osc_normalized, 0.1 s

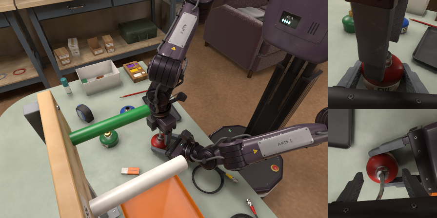R 618 -98 69, 0 0 -100, -4 100 0, 69. L 619 -98 22, 32 -87 -37, -94 -34 0, 68. Camera 870 261 668, -41 -55 -73, -81 59 1

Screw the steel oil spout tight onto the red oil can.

[-0.004, 0.000, -0.001, -0.001, 0.001, 0.343, -0.26, 0.000, 0.000, 0.000, 0.000, 0.000, 0.000, -0.07]
